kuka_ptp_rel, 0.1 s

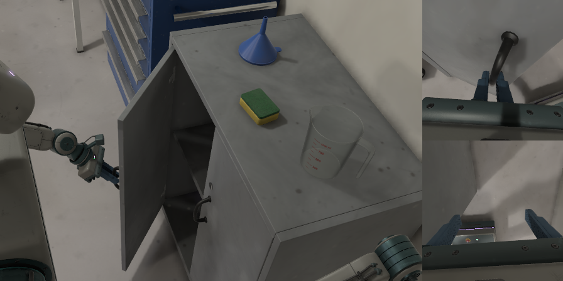R joints 48 0 67 0 -115 0, 723 -240 837, 0 0 -100, 0 -100 0, 110. L joints -31 40 93 78 -22 -51, 367 451 553, 66 -26 -71, -37 -93 0, 12. Torso joints 669. Camera 147 -521 1853, 32 59 -74, 93 -36 11

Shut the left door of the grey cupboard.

L: PTP_REL {A1 2.20, A2 -3.06, A3 0.70, A4 -9.46, A5 -1.74, A6 8.41}
L: GRIP(0.2)
